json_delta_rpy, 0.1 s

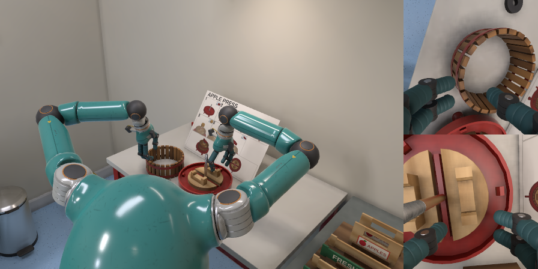R 499 -136 115, 10 10 -99, 82 -58 3, 50, tips 0 -34 145, 12 33 146, -12 33 147. L 493 142 135, 35 -9 -93, 91 -20 36, 34, tips 0 26 145, 12 -25 146, -12 -25 146. Base. Camera -626 -280 882, 86 17 -49, 21 -98 4

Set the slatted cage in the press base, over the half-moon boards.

{"right": {"position": {"x": 1.9, "y": -18.0, "z": 7.4}, "rotation": {"roll": -0.2, "pitch": -0.5, "yaw": -4.9}, "grip": 0.47}, "left": {"position": {"x": 0.3, "y": -0.1, "z": -4.7}, "rotation": {"roll": 0.3, "pitch": -0.4, "yaw": -0.9}}}
